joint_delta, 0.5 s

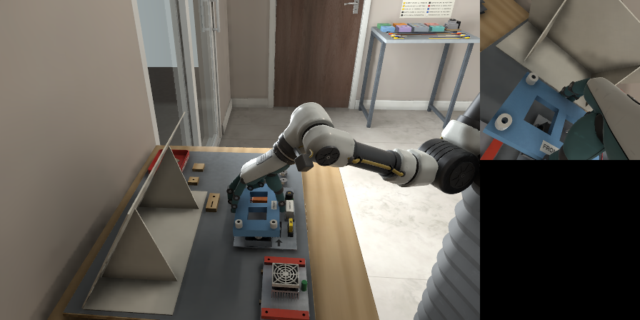R joints 26 -6 88 -17 -78 17, 570 -218 970, 0 1 -100, 95 -30 0, 92, tips 15 -7 124, 24 100 125, 7 100 125, -10 43 56, -22 42 51. Torso joints 453. Base. Camera 728 378 1466, -17 -84 -52, -98 21 -2

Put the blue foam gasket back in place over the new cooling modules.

R455605570615495506485t500523502i499488502m500489500r500500500l501500500 B500500500
